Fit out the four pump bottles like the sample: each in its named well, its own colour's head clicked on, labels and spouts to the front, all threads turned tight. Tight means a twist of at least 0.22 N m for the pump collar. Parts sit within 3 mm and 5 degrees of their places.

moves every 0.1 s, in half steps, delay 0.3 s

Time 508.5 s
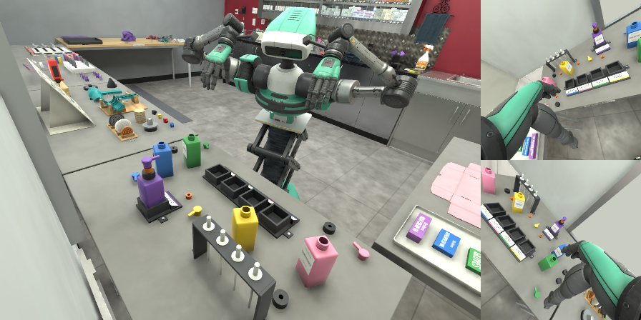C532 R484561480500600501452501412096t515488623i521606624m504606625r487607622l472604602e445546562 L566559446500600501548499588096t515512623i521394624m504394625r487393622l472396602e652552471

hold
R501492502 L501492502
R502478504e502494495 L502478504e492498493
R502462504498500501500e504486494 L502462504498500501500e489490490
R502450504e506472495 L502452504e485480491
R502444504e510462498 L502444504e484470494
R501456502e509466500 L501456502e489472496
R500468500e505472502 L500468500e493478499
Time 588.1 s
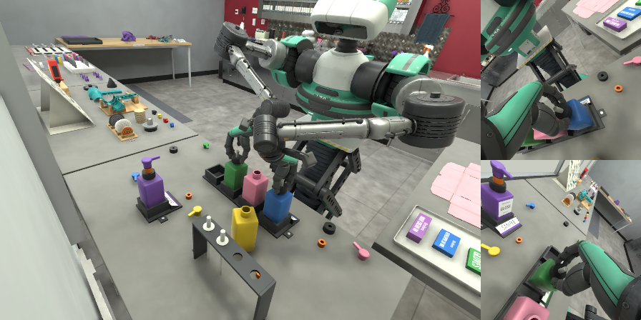C532 R505602415499600500426499567027t516525624i524567625m505567625r490543556l478542551e493522470 L537603382500600502435502424028t515475624i523431625m506432625r490458556l478458551e598539361

R500500500500498500500t502517496i499491498m500491498 L500500500500498500500t500489497i500505499m500505498
R500500500500494500500t501506499i500497499m500497499 L500500500500496500500t500496499i500502500m500502499
R501498501499484499500t500499500i500501500m500501500 L500498500500488500500t500501500i500499500m500499500
R501498501499472499500t500499500 L500498500500474500500t500501500m500499500
R501500501500448500500t499499500i499502500m500502500e496480521 L501500501500448500500t500502500i500498500m500498500e538496486
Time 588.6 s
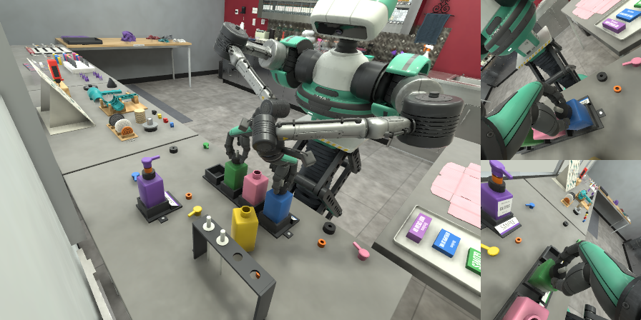C532 R505602415499600500425499566027t516525625i524567625m505567626r490543556l478542551e493522469 L536602381501600502435502424029t514475624i524431625m507431625r490457556l478458551e598539361

R501500499500422500500t499498500i500502500m500503500 L501500501499424501500t500502500i500497500m500498500
R503498500500400500500t499495500i500505500m500506500r500499501l500499501e482468554 L501500499499402501500t500506500i500494500m500494500r500501501l500501501
R503500503500388500500t499494500i500506500m500506500r500499502l501497503 L501502501500388500500t501505500m500495500r500501502e600498476
R501498501500382500500t499496500m501504500r500498506l500499504 L501500501501382501500t501503500r500500505l500501504
R501498501500382500500t500499500r500499504l500499503e473486601 L500498500501382501500i500500501r500501504e606484493
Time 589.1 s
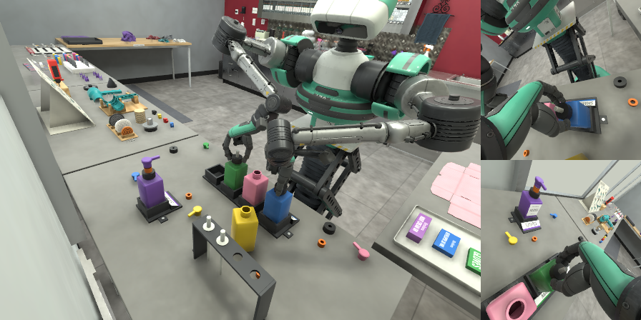C532 R505602415500600500403500524034t516522625i524570625m505571626r490543556l478542551e491519474 L536602381501600501475501403035t514478624i524428625m507428625r490457556l478458551e605538359

R503498503497390500500l501500505 L501500501501390501500i500501500r500502507l501501506
R500498503497400500500r500500502e476522604 L500498503500400503500r500501505e571468504
R499500501500410500500l501500504 L500500503500410500500r500501504l501501504
R497500500500420500500r500500502l500500502 L499498501500422500500r500500502
R496498499499428499500r500500502 L500498500501428501500i500499500
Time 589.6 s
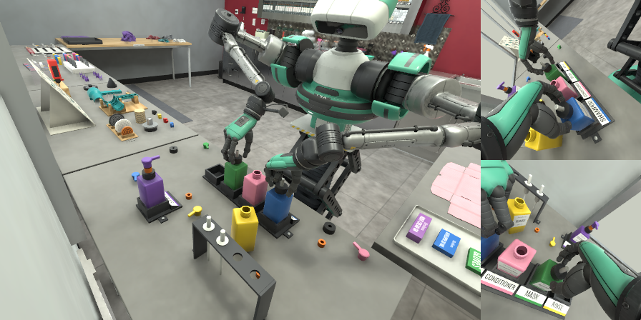C532 R506602415500600500430500428044t515517625i524576625m506576626r490541561l479539556e485514497 L537603381501600501570500429043t515482624i524425625m507424625r490460563l478460557e630536355

R499500501499432499500r500500502e506486525 L501500501500432500500e514492500
R499498501499438499500r500500502 L501500501500438500500e506514500
R497498500500444500500e504488501 L500498500500442500500e504530496
R497498497500446500500r500499501e492526509 L500498497500444500500
R499500499500444500500e482560516 L500498497500446500500
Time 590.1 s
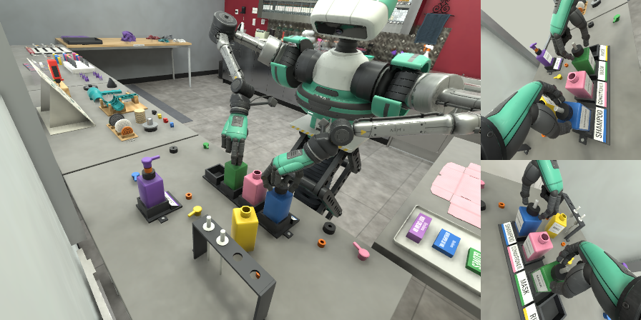C532 R506602416499600500493500400044t515518625i524576625m506576626r490541564l479539559e483516513 L537603382501600501599500489043t515482624i524424625m507424625r490460566l479461559e639529356

R496500502500436500500 L499500501499440499500
R497500503500426500500e483592503 L500500503499430499500
R499498501500420500500e485594486 L499498501499422501500
R496500502500408500500 L500500500500408500500
R499502499499392501500 L500502500500394497500
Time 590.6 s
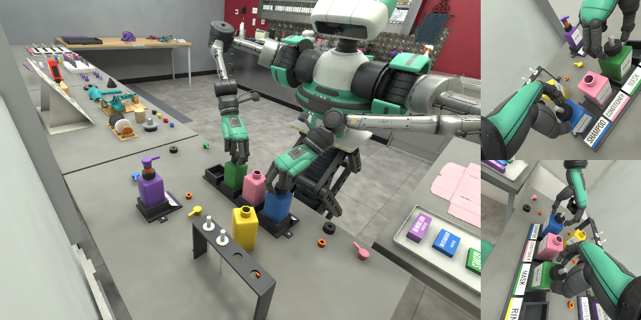C532 R505602416499600501539501408044t515518625i524576625m506576626r490540566l479539559e481524515 L537603381501600501594499535043t515482624i524424625m507424625r490460566l479461559e636534355

R500498497497382500500e504520405 L499500499500386497500
R500500497500380500500 L500500500499382499500e387510523
R500498497501396501500 L503498503499398499500e409486527
R500498500501422501500 L503498503500424497500e429466529
R500498500500454503500 L501498501500454497500e460464520
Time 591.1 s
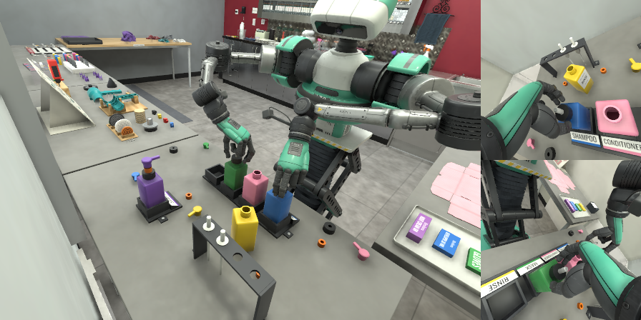C532 R505603416499600500596501472044t515518625i524576625m506576626r490540566l479539559e480539501 L537603381500600501533499594043t515482624i524424625m507424625r490460566l479461559e614536356

R500500500500480503500
L501498501500496500500
hold
R500500500 L500500500
Rt500502500i500499500m500498500 Lt500499500i500501500m500501500
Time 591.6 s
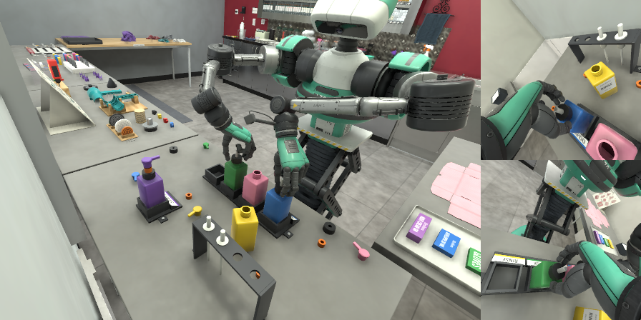C532 R504602416499600499595501532044t515518625i524576625m506576626r490540566l479539559e483539486 L537602382500600501474500597043t515482624i524424625m507424625r490460566l479461559e599530362

R500500503500502500500t500508500i500493500m500492500 Lt500493500i500506500m500507500
R500500503501504499500t500513500i500488500m500487500 L500500500499504499500t500488500i500512500m500512500
R500498503501512499500t500513500i500488500m500488500 L500500500499512499500t500488500i500511500m500512500
R500498500500522500500t500503499i499500500m500499499 L500500500500522500500t500499499i500499500m500501499
R500500500500546500500t501512496i499499498m500496496r500501498l500500499 L500500500503544500500t501490497i499500499m499502498r500500499l500500499
R501502501500572500500t502520493i498495497m499492495r500500497l501500497 L500500500500568500500t501481494i499505498m499506496r500500497l501500497e548486484
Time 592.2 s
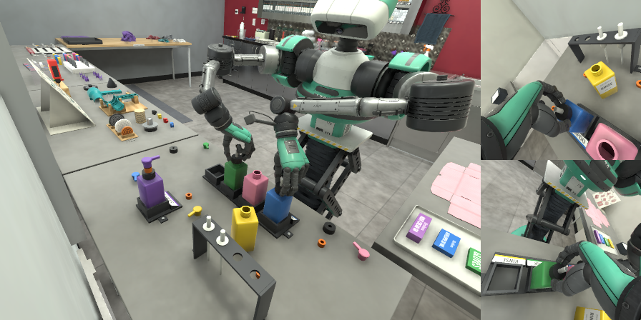C532 R504602416499600500595501531031t515524625i524569626m506569626r490540566l479539559e483540486 L537603382501600500475500597031t515477625i524430625m507430626r490460566l479461559e599531362

R500500503500594500500i499492498m499490496e483492588 L500500500500592500500t501479494i499509498m499509497
R500498503500610500500t503519494i499491498m500489496r500500497l501501497 L500500500500608500500t500482495m500510497r500500497l501499497e598486477
R503498500500612500500m500489496r500500497 L500500500501610501500t500481495i499510498m500511497r500500497l501500497
R503498500500606500500l500500498e502470579 L501500501501604501500l500500498e604500486
R503500500499598499500r500500497l500500498e506460558 L501500499501594501500r500500497l500500498
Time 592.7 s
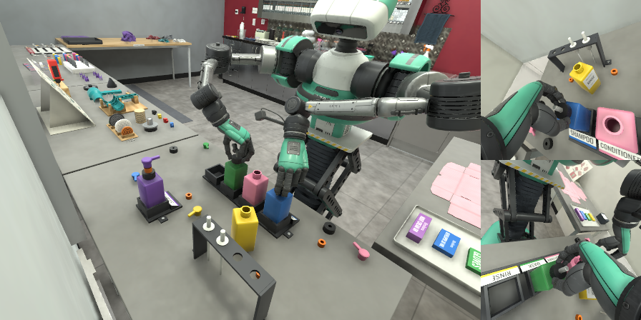C532 R504603416499600501598501481028t515526624i524569625m506569625r491540563l479539557e480540499 L536603382501600501524499597027t516474624i524431625m506431625r490460563l479461557e609528358

R503498500497586500500 L499500499501582501500
R501498501499576501500r499501497l500501498e506476517 L499500499501574501500t499480494r500499497l500499498e550496503
R501500501500570500500 L500502500501570501500
R500500500501570499500e500512508 L500502497503568500500e520486505
R500500500500570500500t502516496i499493498m500491497r500501499l500501498 L500500497501566499500r500499499l500499499
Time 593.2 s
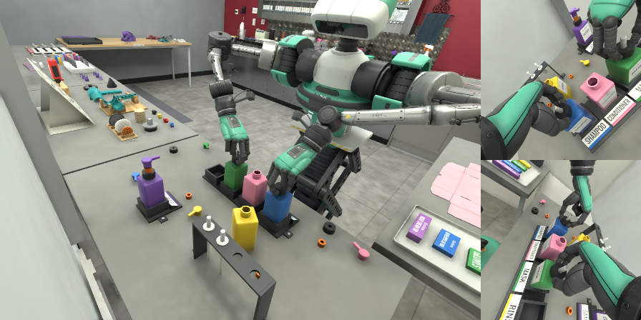C532 R505603416500600501550501413027t515526624i524569625m506569625r491540559l479540554e480531517 L537603382501600500588499547027t516474624i524432625m506432625r490460560l479460554e633527356

R499500499500570500500t502517495i498492498m500490497 L497500497500566500500e503512497
R500500497500572500500t502518495i498491498r500502499 L499500499501570501500
R500500497501578501500 L500502497501574501500t499480494r499499499l500499499e494552492
R501500499501580501500 L501502499500578500500
R501500499501588501500 L501502499500588500500
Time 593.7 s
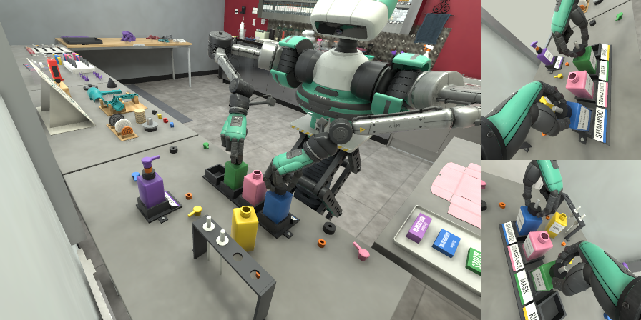C532 R505603416501600500482501402028t515526624i524568625m506569625r490541557l478542551e480532518 L536603381501600500598499480027t516474624i524432625m506432625r490459557l478459552e637526357

R499500499503604500500 L499502501500602500500
R499500499503616500500e515510385 L499500501500614500500e407520500
R499502499501620501500 L500500500500620500500
R500502500503620500500e534492391 L499500499500620500500e390508517
R501502501503622500500e545454397 L500500500499620499500
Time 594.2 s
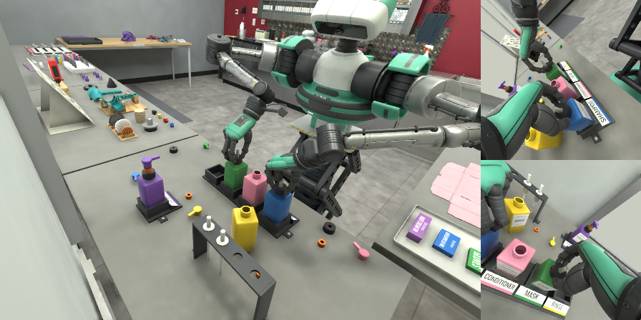C532 R505602416501600500417500444028t515526624i523569625m506569625r490543556l478542551e480534501 L536603381500600501557500418027t515474624i524432625m506432625r490458556l478458551e629537355

R500500500503612500500e548432417 L500498500499608499500
R501498501503588500500e545440438 L500498500497586497500
R501498501501558499500e530458465 L500498500497558497500
R500498500501528499500t502516496i499493498m500491497 L500500500497528497500
R500498500t502512497i499495499m500493498 L500498500497508500500t498481494r500499499
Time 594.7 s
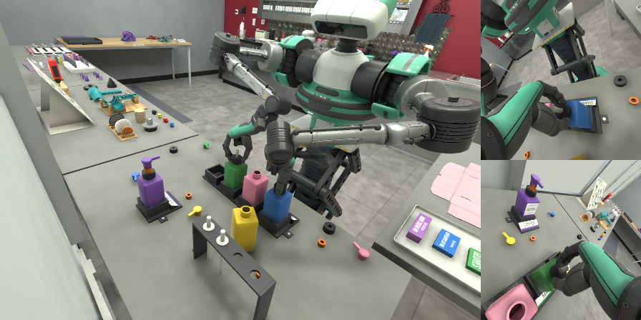C532 R505603415500600499411500546028t515526624i523568625m506569625r490543556l478542551e489528474 L536603381500600503457502410027t515474624i524432625m506432625r490458556l478458551e603539359

hold
hold
hold
R500500500500498500500t501510498i500495499m500494498 Lt500484496i499507498m501508497
R500500500500494500500t500504499i500498499m500498499 L500498500500496500500t500494499i500503499m500503499
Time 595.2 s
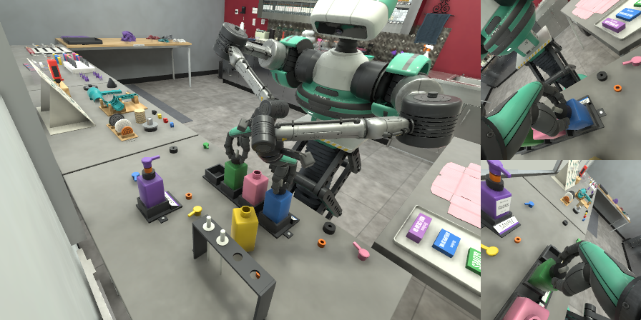C532 R505603415500600500426500568028t515526624i523569625m506569625r490543556l478542551e493523470 L536603382501600502435502424027t514474624i524432625m506432625r490457556l478458551e597539362

R500500500500486500500t500499500i500501500m500501500 L500498500500486500500t500501500i500499500m499500500
R500498500500472500500t500499500 L501500499500474500500t500501500m499499500
R501498501500448500500t500499500i500502500m500502500 L501500499499448501500t500501500i500498500m500498500
R501500501500422500500t500498500i500503500m500503500e490472534 L500500500499424501500t501501500i500497500m500498500e559498478
R501500501500400500500t499495500i500505500m500505500r500500501l500500501 L501500501500402500500t501504500i500494500m500495500r500501501l500500501
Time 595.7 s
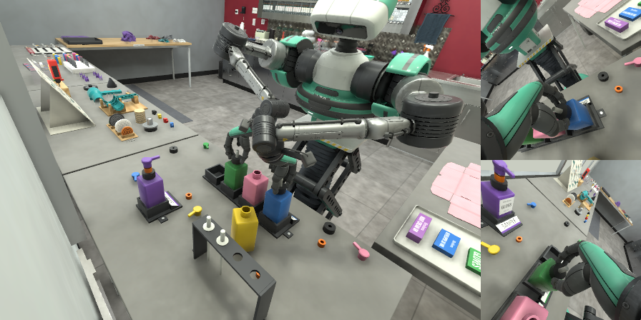C532 R505603415500600500423500564030t515525624i524569625m506570625r490543556l478542551e493523470 L536603381501600502438502421029t513476624i524432625m506431625r490457556l478458551e598539361

R503498500499388499500t499494500i500505500r500500503l500498503e477468571 L501500501500388500500t501505500r500502504l500502504e597494476
R503498503499382499500i500503500r500499503l501497504 L501500501500382500500t501504500m501497500r500503505l501503504
R503498503497382500500t500498500r500498507l500499504e472486603 L500498500500384500500r500501506l501501503e603484490
R503498503497390500500l500500503 L500498500500392503500i500499500l501502503
R501498501499398499500r500500504l500500502e476522604 L500500503500400503500r500500502l501502503e571468504
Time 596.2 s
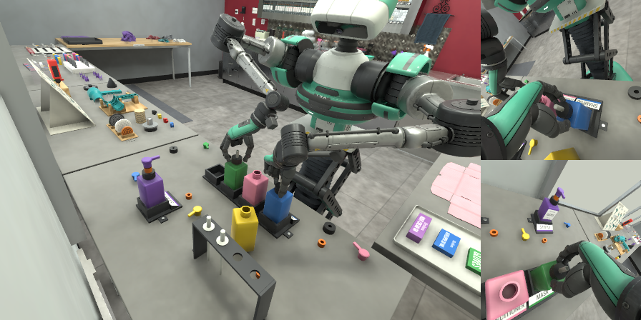C532 R505603415501600501400501494041t515520624i524575625m506575625r490543557l478541552e489516481 L536603381501600501506500400039t514480624i524426625m505425626r490458557l478459552e615539356

R499500501499410499500r500500502l501500502 L502500504500410503500r500500502l501501503
R496500502499420499500r500500502 L500498503501422501500r500500502e533462506
R497500500499428499500l500500502 L501500501500428500500r500500502
R499498499499432499500 L501500501500432500500r500500502l500499501e513498504
R499498499499436499500 L500498500500438500500e513522498
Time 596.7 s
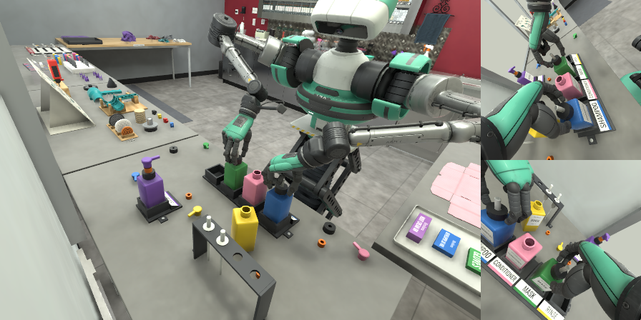C532 R506603416500600501443501418044t515517624i524576625m506576625r490541564l478540556e483518507 L536603381501600501581500442042t515482624i524424625m506424626r490460563l479462557e636532356

R497498500500442500500l501500501 L500500497500442500500l500500501
R497498500499444501500e495520509 L500498497500444500500
R497500500499444501500e484560517 L500498500500444500500
R499500501500436500500 L499498501499438499500
R499498501499428499500e483592506 L499498501499430499500
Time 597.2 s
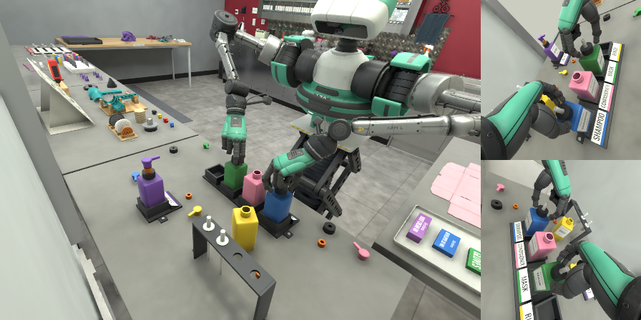C532 R505603416500600501508501400044t515517624i524576625m506576625r490541566l478539559e484515513 L537603381501600501600499505042t515482624i524424625m506424626r490460566l479461559e639532356

R499500501499422499500e487592485 L500500500500424500500
R494502503500410500500 L500502500500412500500
R497498500499392501500 L500498500499396499500
R501502499500382500500 L501502501499384499500e379510518
R500500497500380500500e512512391 L500500500499382499500
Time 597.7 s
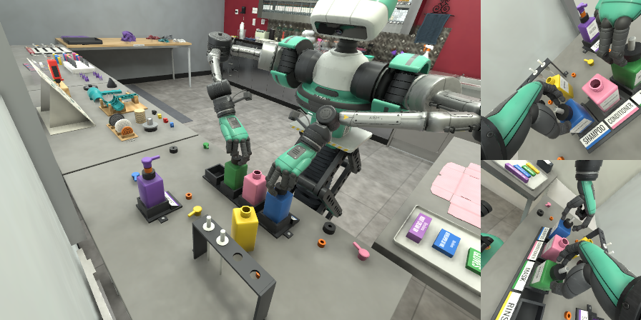C532 R505603416500600501557501418044t515517624i524576625m506576625r490541566l479539559e480535514 L537603382501600501584499554042t515482624i524424625m506424626r490460566l479461559e630533355

R500500497500396500500 L500500500499400499500e407498528
R500498497500420500500 L501500501500424497500e429476529
R500498500501452501500 L503498503500452497500e460468520
hold
R499500501500496503500 L499498501500496500500
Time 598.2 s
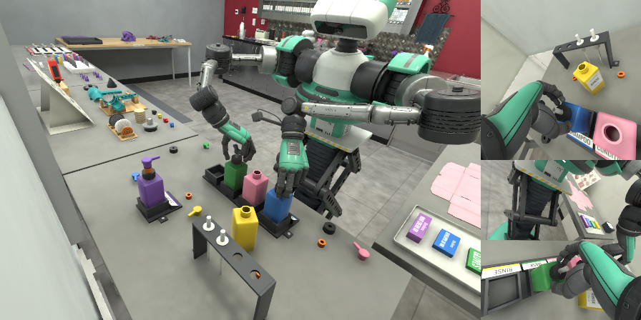C532 R504603416500600500599500511044t515517624i524576625m506576625r490541566l479539559e481540491 L536603381500600501496499600042t515482624i524424625m506424626r490460566l479461559e604534359

R501502501
L500500500
Rt500501500i500499500m500499500 Lt500499500i500501500m500502500
R500500500500502500500t500507500i500494500m500493500 L503498500500502500500t500493500i500506500m500507500
R501498499500504500500t500512500i500489500m500488500 L503498500500504500500t500488500i500512500m500513500
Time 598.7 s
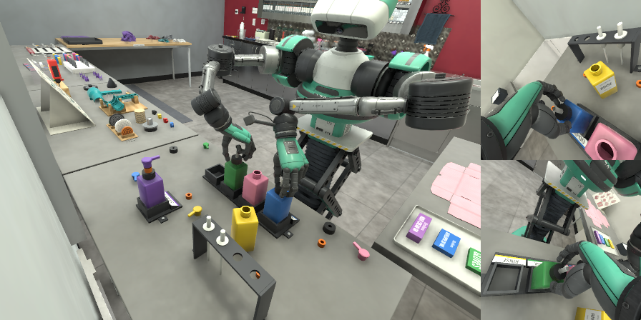C532 R504603416500600500595500532044t515517624i524576625m506576625r490541566l479539559e483540486 L537603382501600500474500597042t515482624i524424625m506424626r490460566l479461559e598530362

R501498499500512500500t500512500i500489500m500488500 L503500500500512500500t500489500i500512500m500512500
R500498500500522500500t500505500m500499499 L500500500500522500500t500499500i499502500m500502499
R500500500500546500500t501512497i499497499m500495497r500500499l500500499 L500500500501544499500t501484495i499503498m500506496r500500498l500499499
R499502501500572500500t503524492i498493497m500489495r500500497l500500497 L500502500501568499500t502471490i498509497m499512494r500500497l501500497e548484484
R500500503500592500500t504525491i498491496m499488495e483494585 L500500500501588501500t501475492i499509497m499511495l501499497
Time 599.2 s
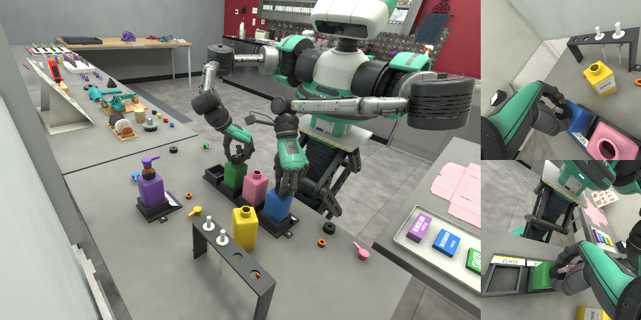C532 R505603416500600500596500530030t515524625i524568625m506569626r490541566l479539559e483540486 L537603382501600500477500597029t515476625i524432625m506432627r490460566l479461559e599530362

R501500501500606500500t503526491i498488496m499486495r500500497l501500498 L501500501501602501500m500513495r500500497
R501498499499612501500t504528490i498486496m499485494r500500497l501501498e496476595 L503500500501610501500t501474491i498512496m500514494r500500497l501500498e608496481
R503500500497614500500t504531488i498485495m500483493l500500498e502464582 L501500499501610501500t501470489i498513496m500516494l500500498
R501500501499602499500r500500497l500500498 L501500499501598501500t501468488i498514496m499517493r500500497l500500498
R501500501499584499500l500500498e507458537 L500500500500582503500l500500498
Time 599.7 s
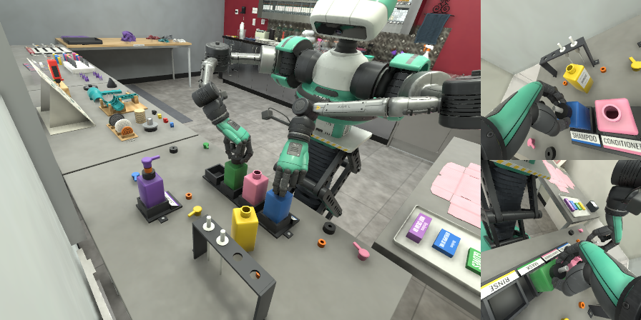C532 R504603416499600501592501461027t515526624i524568625m505569625r490541563l479540556e479540504 L537603382501600501542499591027t516474624i524433625m506432625r490460563l479460556e614527357

R501500499500574500500r500501497l500501498 L499502499501572501500r500499497l500499498
R503500500500570500500e503490514 L500502497501568501500l500499498e530488506
R503500500501568499500e499522510 L500500497501566501500
R500500500500568500500r499501498l500501498 L500500497501564501500r500499498l500499499
R499500499500570500500 L497500497503564500500e499512499
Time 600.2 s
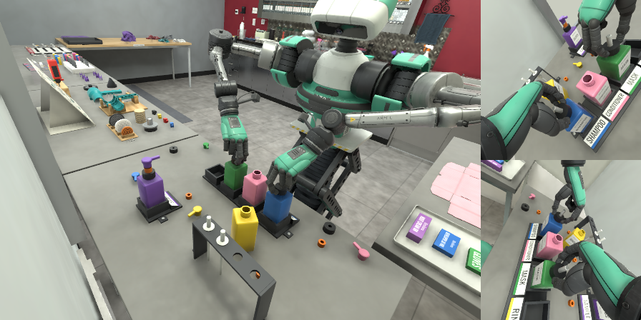C532 R505603416499600501537501407026t515527624i524568625m506568625r490540559l479540553e480529517 L537603382501600500594499535026t516474624i524433625m505432625r490460559l479460554e635527356

R500500497500572500500 L498502496500566500500
R500500497500572500500 L500502497500568500500t500469487m501516493r499499499l500499499e497560492
R499500499501574501500 L500502497500572500500e487568490
R499500499501586501500 L500502497503584500500
R499500499501598501500 L499500499501596501500
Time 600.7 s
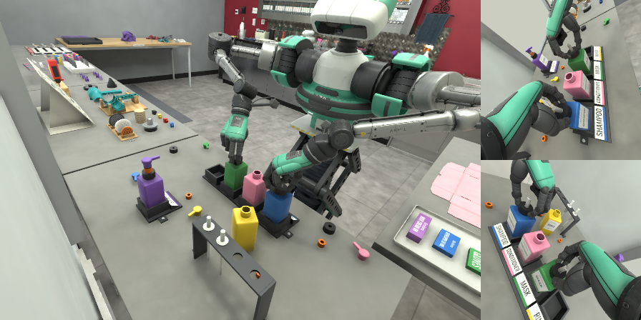C532 R505603416501600500475500403026t515527624i524568625m506568625r490542556l478542551e480533516 L537603382501600501597500475026t516474624i524433625m505432625r490458556l478459552e637527356

R499500499503586500500 L499500501501584501500
R499500499503562500500e509504435 L499500501500562500500
R500500500501548501500 L500500500499548499500
R501500501501544501500 L500500500499544499500
R500500500500544500500 L500500500500542500500
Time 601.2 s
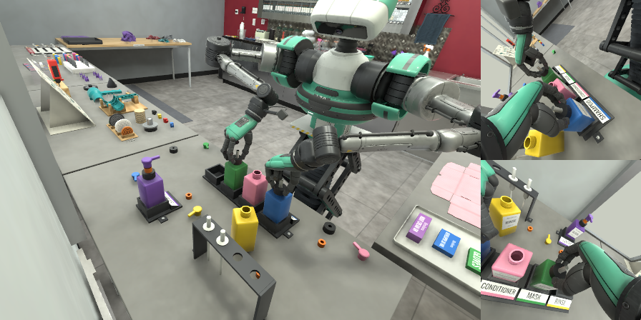C532 R505603415500600499415500447026t515527624i524568625m506568625r490542556l478542551e480535498 L536603381500600501555501416026t514473623i524433625m506431625r489458556l478458551e628539355

R500500500501544499500e510506463 L500500500500542500500e459498505
R500500500501542499500e514490461 L500500500499542499500
R500500500501542501500t508532487r500501499e516474460 L500498500499544499500
R499500501501544501500e519464460 L500498500500544500500t497470488i498515495r500499500
R500500503500544500500t511532488i497486496m499482493e519464465 L500500500500542500500
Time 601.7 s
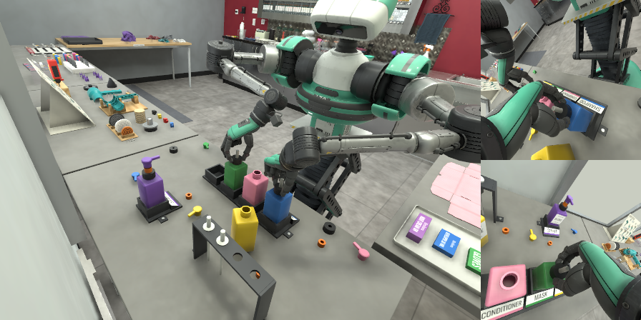C532 R505603415500600499401500488026t513527624i524567624m506569625r490542556l478542551e483537487 L536603381500600502515502401026t516473624i524432625m506431625r489458556l478458551e617541356

R500500503501534499500t513531487e515470476 L500498500499534499500
R500500500500496500500t515532487m499481492e499504501 L500500500500496500500t493470488i499516495m500515494
hold
Rt516532487 L501498501
Lt492470488
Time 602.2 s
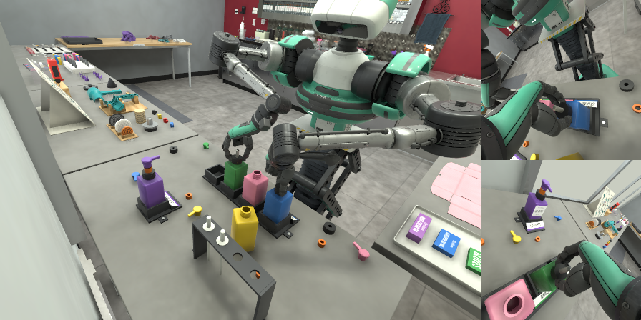C532 R505603415500600499404500528026t507527623i525566624m506570625r490543556l478542550e487529477 L537603381501600502475502403026t521473623i523431625m506433625r490457556l478458551e607540358

hold
Rt516534486i497485495m499480492 L500498500500504500500t492468487i498516495m500516494
R500500503501508499500t516536485i497484495 L500498500499514501500t492467486i498517495m500517493
R502500504501514499500t516536484e505492491 L497498500497528500500
R500500503501516499500 L497498500497532500500t491466486
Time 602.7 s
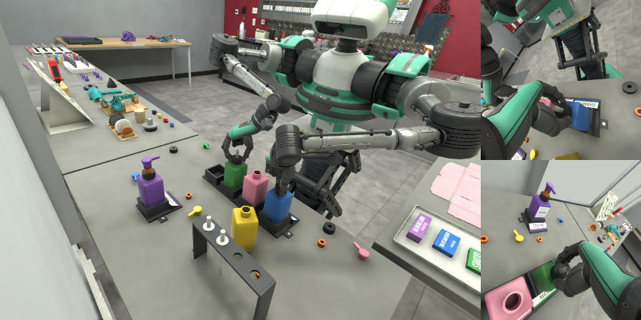C532 R505603415499600499402500520026t510527623i524566625m507569625r490543556l478542550e486531479 L537603381500600502483502402026t519473624i524432625m506432625r490457556l478458551e610541357

R500500503500514500500e507486490 L500498500499530499500
R500500503500512500500t517536483i496483494m498479491 L500498500500520500500
hold
Rt518536483 Lt488467485i498519494
L500498500
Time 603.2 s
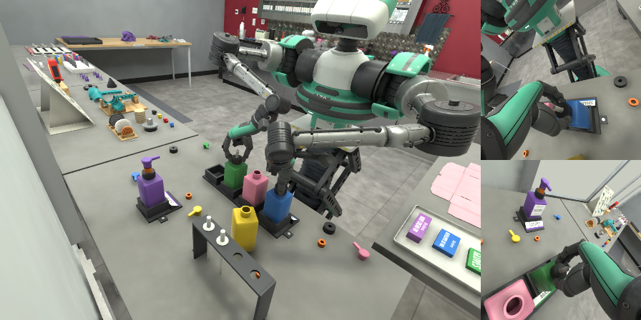C532 R505603415500600500404500528026t510527623i525566625m507569625r490543556l478542550e487529477 L537603381501600501464501407026t520473624i524431625m506432625r490457556l478458551e605541359

Rt516532487i496485495m499482493 Lt489471488i499516495m500515494
Rt508514497i498494499m499492498 Lt494488497i500507499m500506498
Rt500499500i500501500m500501500 Lt500501500i500499500m500499500
Li500499500
Rt501499500i500502500m500502500 L500498500t499501500i500498500m500498500
R501494501t501499500i500502500m500502500 L500494500t499502500i500498500m500498500
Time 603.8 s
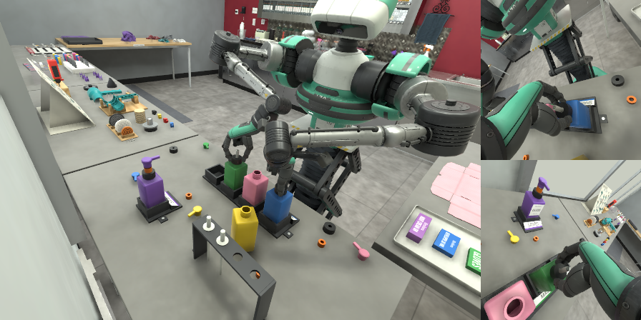C532 R505603415500600500404500529027t511526623i525567625m507570625r490543556l478542550e487529477 L536603381500600502462502408026t521473624i524430625m505432625r490457556l478458551e604541359

R500484500500500500500t501496500i500504500m500504500r500500501 L500486500t498504500i500496500m500496500
R494460500500496500500t503492500i499508500m500506500r500499502l500499501e502458513 L500474500500494500500t496511500i500491500m501490500r500501502l500501501
R485436505500488500500t503494500i499506500m500504500r500498506l501498505e504438525 L497462497499482499500t496515500i500487500m501486500r500502506l500502503e506492497
R448422511500462500500t503497501i499502500m500501500r500499504l500499504e487440573 L491464492500456500500t496517500i500484500m501484500r500501504l501502506e531484491
R404420517500430497500r500499507l501499506 L484474488500428500500t497517500i500483500m500484500r500501506l501501503e548482487
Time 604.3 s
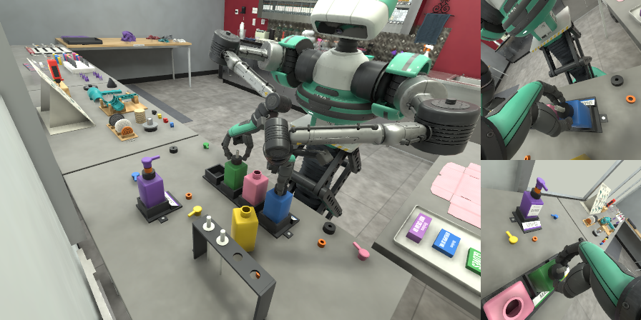C532 R505601416500600500405500530036t511522624i525572625m507574625r490543556l478542551e487528477 L536601381500600501461501408036t520478624i524425626m505427625r490457556l478458551e604540359

R375432522500410497500i499499500e467498667 L480486484500410500500i500490500r500501505l501502503e560488485
R364444525497402500500t501501500r500499504l501499504e480524673 L477488484500404500500i500497500r500502503l501501503e565492487
R368466527499406501500r500500502l500500502e493538650 L480494484500410500500r500500502l501501503e562494490
R378476522499412501500l500500501e505536612 L483494484499416501500e555488494
R387484517497418500500e506532575 L483496484499422501500r500500501l500500501e549484497
